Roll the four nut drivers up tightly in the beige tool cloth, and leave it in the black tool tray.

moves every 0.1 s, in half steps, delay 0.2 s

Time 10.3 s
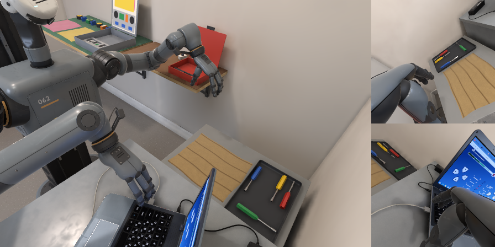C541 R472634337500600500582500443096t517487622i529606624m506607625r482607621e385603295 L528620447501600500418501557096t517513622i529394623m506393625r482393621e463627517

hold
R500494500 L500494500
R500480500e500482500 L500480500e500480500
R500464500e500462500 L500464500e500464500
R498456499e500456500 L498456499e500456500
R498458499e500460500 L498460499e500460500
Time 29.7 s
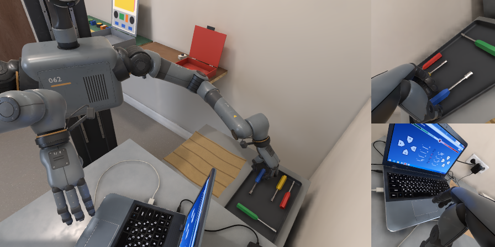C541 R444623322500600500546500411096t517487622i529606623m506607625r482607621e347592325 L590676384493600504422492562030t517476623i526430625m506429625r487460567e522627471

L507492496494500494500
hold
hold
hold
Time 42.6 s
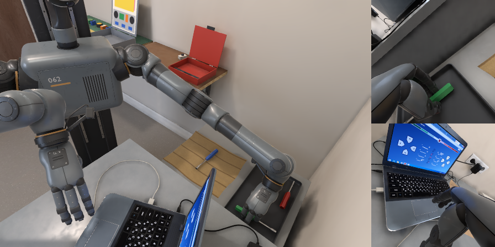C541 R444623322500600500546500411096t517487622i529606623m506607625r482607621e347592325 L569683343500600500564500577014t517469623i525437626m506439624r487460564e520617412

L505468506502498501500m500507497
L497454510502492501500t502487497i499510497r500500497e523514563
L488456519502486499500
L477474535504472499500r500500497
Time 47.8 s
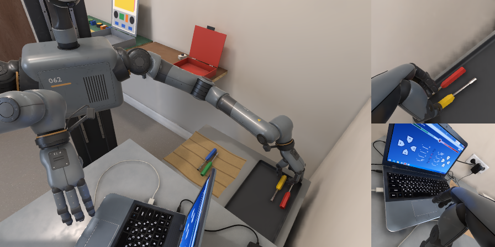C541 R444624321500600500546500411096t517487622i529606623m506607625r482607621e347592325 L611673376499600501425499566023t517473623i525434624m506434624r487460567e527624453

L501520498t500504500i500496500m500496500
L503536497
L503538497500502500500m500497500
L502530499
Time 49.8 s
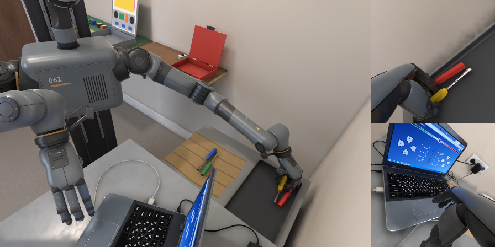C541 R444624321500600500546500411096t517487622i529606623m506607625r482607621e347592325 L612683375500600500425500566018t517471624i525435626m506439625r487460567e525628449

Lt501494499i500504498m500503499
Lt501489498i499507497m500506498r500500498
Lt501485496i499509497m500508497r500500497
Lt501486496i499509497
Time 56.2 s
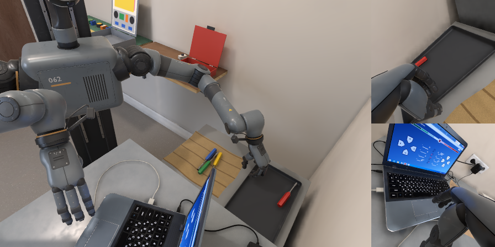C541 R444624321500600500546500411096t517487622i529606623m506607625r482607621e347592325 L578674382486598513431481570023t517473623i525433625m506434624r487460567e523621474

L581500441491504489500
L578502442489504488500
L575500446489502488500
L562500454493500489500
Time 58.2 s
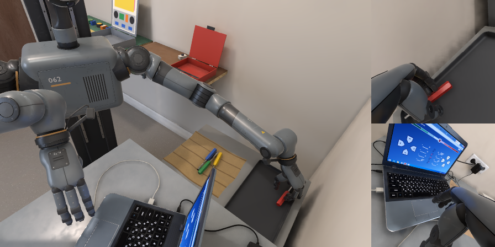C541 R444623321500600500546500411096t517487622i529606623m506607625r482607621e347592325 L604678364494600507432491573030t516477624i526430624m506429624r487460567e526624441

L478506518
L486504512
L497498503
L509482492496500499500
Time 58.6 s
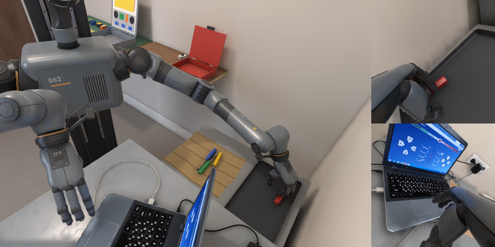C541 R444624321500600500546500411096t517487622i529606623m506607625r482607621e347592325 L600679368493599508432490573030t516477623i526430625m506430625r487460567e526626448

L516470482493500496500
L524472476492500491500
L527484473492500491500
L518494481494500494500
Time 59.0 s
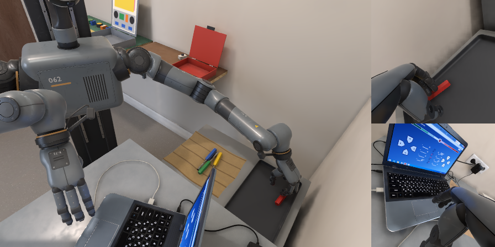C541 R444624321500600500546500411096t517487622i529606623m506607625r482607621e347592325 L603674365496600504432495573030t516477623i526430625m506430625r487460567e527624446

hold
hold
hold
L501506502505500504500
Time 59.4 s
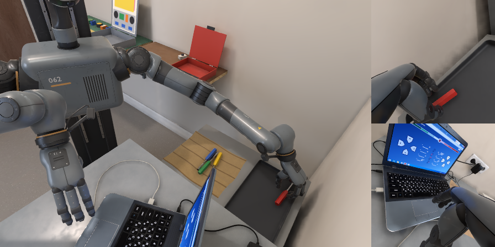C541 R444624321500600500546500411096t517487622i529606623m506607625r482607621e347592325 L606673362499600501432499573030t516477623i526430625m506430625r487460567e527624444

L501512502508498507500
L499514502508498509500
L499516504508498509500
L499516504
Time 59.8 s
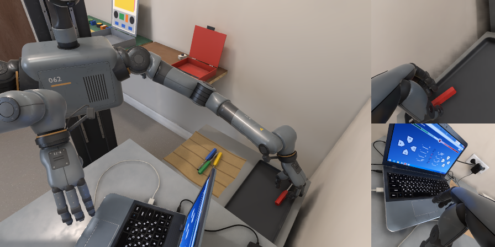C541 R444624321500600500546500411096t517487622i529606623m506607625r482607621e347592325 L606676363495600505432492573030t516477623i526430625m506430625r487460567e527623440

L498516499
L498512501
hold
L494500506
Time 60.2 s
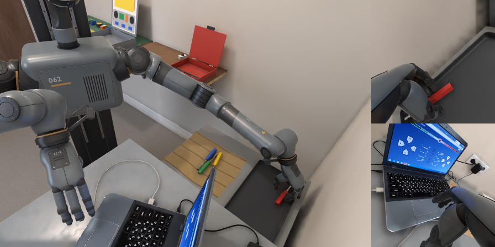C541 R444624321500600500546500411096t517487622i529606623m506607625r482607621e347592325 L605679363492599507431490572030t516477623i526430625m506430625r487460567e526624438

L486498512
L483500516e503502539
L483500514
L489500509m500500499
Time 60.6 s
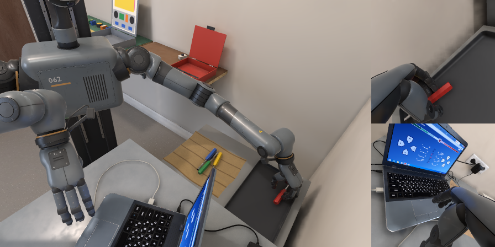C541 R444624321500600500546500411096t517487622i529606623m506607625r482607621e347592325 L603679365493599507431490572030t516477623i526430625m506430625r487460567e526625441

L497498503
L506486495498500499500
L510472488495500494500
L516472482492500491500
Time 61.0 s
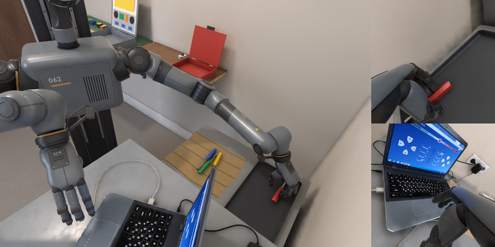C541 R444624321500600500546500411096t517487622i529606623m506607625r482607621e347592325 L602678366493600507431490572030t516477623i526430625m506430624r487460567e527624446

L519482479490500491500
L515492486494500494500
hold
hold
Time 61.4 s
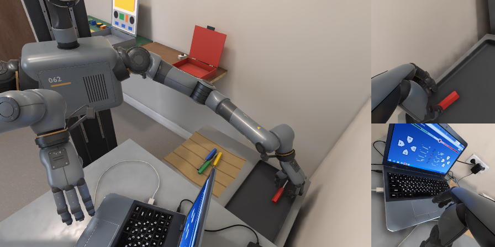C541 R444624321500600500546500411096t517487622i529606623m506607625r482607621e347592325 L606673362499600501431498572030t516477623i526430625m506430624r487460567e527624444

hold
L497518503500498500500
L496534507500494500500
L496538507
L497532503500496500500
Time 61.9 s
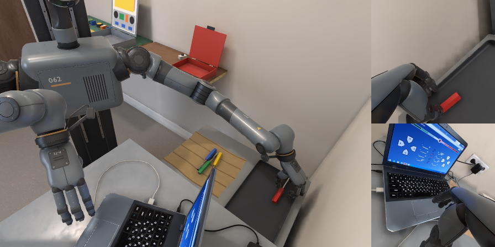C541 R444624321500600500546500411096t517487622i529606623m506607625r482607621e347592325 L605675362499600501431499572030t516477623i526430625m506430624r487460567e527624444

L498528501
L499522502
L499514502
hold
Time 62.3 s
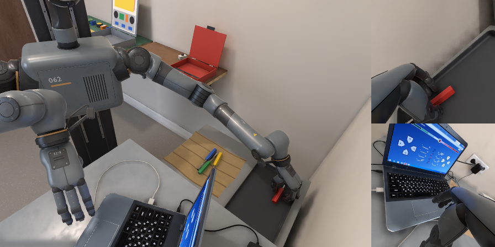C541 R444624321500600500546500411096t517487622i529606623m506607625r482607621e347592325 L605683363499600501428499570030t516477623i526430625m506430624r487460567e525628444

hold
L500508500
hold
Lt500497500i500501500m500502500
Lt500495500i500503500m500504500
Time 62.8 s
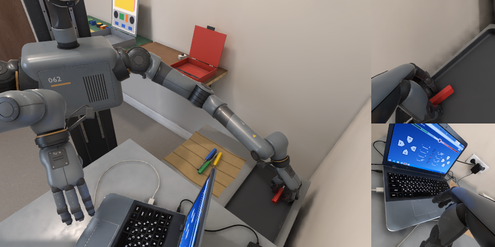C541 R444624321500600500546500411096t517487622i529606623m506607625r482607621e347592325 L605683363499600500428499570030t516477623i526431624m506430624r487460567e525628444

hold
Lt500495500i500504500m500504500
Lt500495500m500504500
Lt500495500i500504500m500504501
Lt500495500i500505500m500504501
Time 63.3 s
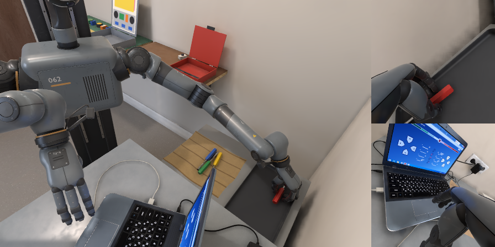C541 R444624321500600500546500411096t517487622i529606623m506607625r482607621e347592325 L605683363499600500428499570023t516473624i525432625m506434624r487460567e525628444

Lt501500500m500505500
Li499506500m500500499
Li499507499m500499499
Li499508499
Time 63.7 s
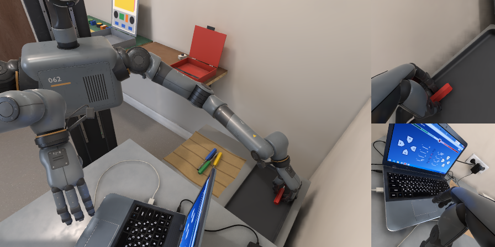C541 R444624321500600500546500411096t517487622i529606623m506607625r482607621e347592325 L605683363499600500428500570018t517471624i525433625m506438625r487460567e525628443

Li499509499
Li499509499
Lt500495499i500505498m500501500
Lt500490497i499507497m500504499r500500498
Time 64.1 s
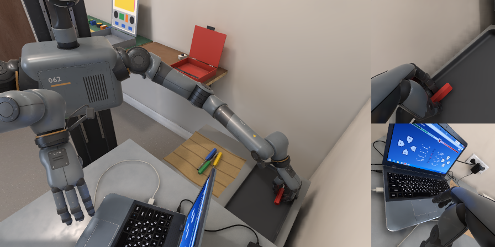C541 R444624321500600500546500411096t517487622i529606623m506607625r482607621e347592325 L605683363500600500428500570019t517471624i525435626m506437624r487460567e525628443

Lt501485496i499509497m500506498r500500497
L497506503i499510497
L497488503i499511497r500500497
L494466505m500506498r500500497
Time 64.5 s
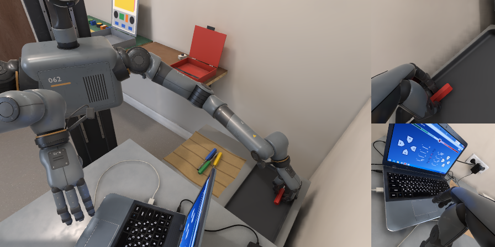C541 R444624321500600500546500411096t517487622i529606623m506607625r482607621e347592325 L605683363499600500428500570015t517468623i525436626m506438624r487460565e525628444

L483450507501500502500
L465454512505498506500i499509497m500505498r500500497
L440472519508494509500
L418492527509492511500
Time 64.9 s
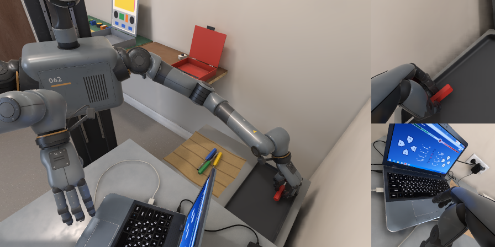C541 R444624321500600500546500411096t517487622i529606623m506607625r482607621e347592325 L602676364498600501428498569014t516469623i525438625m506439624r487460561e526626450

L408502533510492514500t503487496i499508498r500499498e495496565
L407502532510492514500
L405502532510492514500
L405504532512492516500r500499498
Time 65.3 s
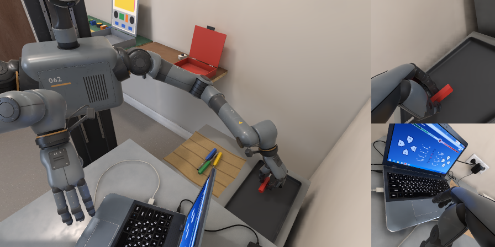C541 R444624321500600500546500411096t517487622i529606623m506607625r482607621e347592325 L585674371490599508425487565014t516469623i525438625m506439624r487459559e525625463

L406504534512492516500
L404504533510492516500
L409506531510492514500
L415512531510492514500
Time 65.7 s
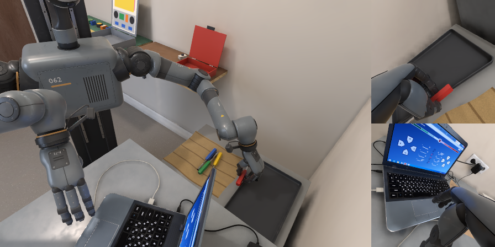C541 R444624321500600500546500411096t517487622i529606623m506607625r482607621e347592325 L564675378480597514423475558014t517469623i525438625m506439624r487458557e522625473

L435524528
L456534522505498506500
L475532513
L488526505
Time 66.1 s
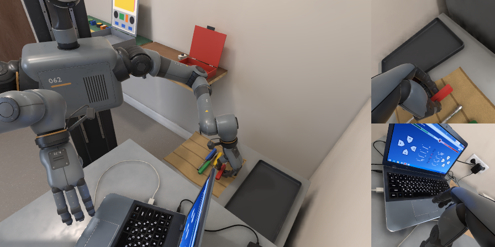C541 R444624321500600500546500411096t517487622i529606623m506607625r482607621e347592325 L547678385473594518422467553014t517469623i525438625m506439624r487458557e519626479

L495516503
hold
Lt501486496i499509497m500505498r500499500
hold
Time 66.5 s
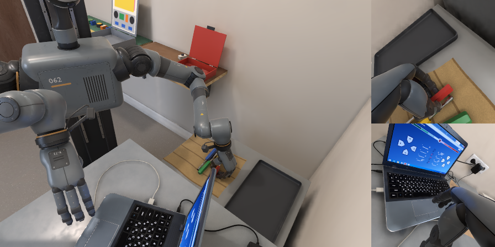C541 R444624321500600500546500411096t517487622i529606623m506607625r482607621e347592325 L545683386472594519422466553014t517469623i525438625m506439624r487458557e519627480

hold
hold
L498500501500502500500
L495500503500506500500
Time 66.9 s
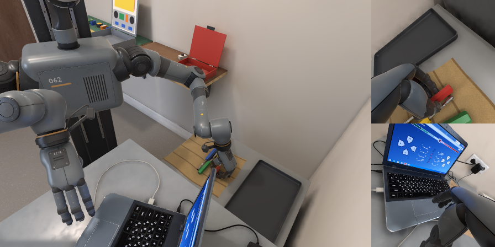C541 R444624321500600500546500411096t517487622i529606623m506607625r482607621e347592325 L545683386471594519422466553014t516469623i525439625m506439624r486457556e519627480

L492500506500508500500
L491500508500508500500
L491500508500508500500
L491500508500508500500
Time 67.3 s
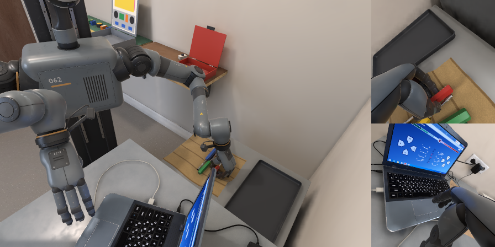C541 R444624321500600500546500411096t517487622i529606623m506607625r482607621e347592325 L544683387472594521425466556014t516469623i525439625m506439624r486457556e518626481

L492500506500508500500
L492502506500508500500
L492502506500508500500
L494502505
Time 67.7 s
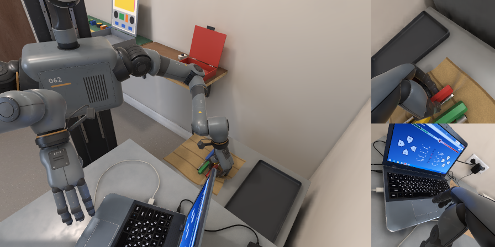C541 R444624321500600500546500411096t517487622i529606623m506607625r482607621e347592325 L542683389474594522428466561014t516469623i525439625m506439624r486457556e518625483

L497502503500502500500
hold
hold
hold
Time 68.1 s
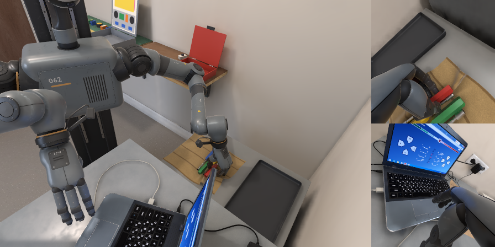C541 R444624321500600500546500411096t517487622i529606623m506607625r482607621e347592325 L541683390475594523430466563013t515469623i525439625m506439624r486457556e517625484

hold
L506500495
L511500491
L514502488
L516502488
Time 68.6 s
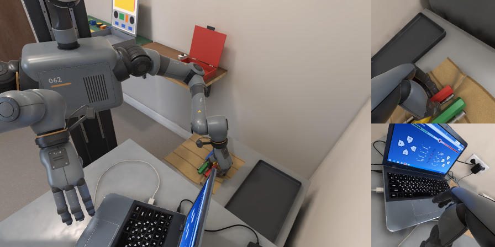C541 R444624321500600500546500411096t517487622i529606623m506607625r482607621e347592325 L542683389475594523430466563013t515469623i525439625m506439624r486457556e518625483

L516500490
L513500491
L508500494
hold
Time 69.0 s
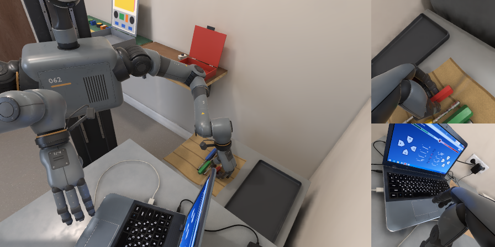C541 R444624321500600500546500411096t517487622i529606623m506607625r482607621e347592325 L545683386474594523430466563013t515469624i525439625m506439624r486457556e519626480

L499496502
L495492503
L492494506
L489496509
